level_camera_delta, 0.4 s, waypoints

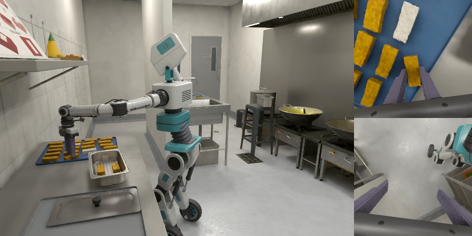R -14 132 2231, 0 100 0, -42 0 -91, 128. L -619 524 1296, 0 100 0, 81 0 -59, 33. Base. Camera 555, 0 23 97, 100 1 0

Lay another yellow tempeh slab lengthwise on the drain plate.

R500500500 L500460500501501500497 B500500500
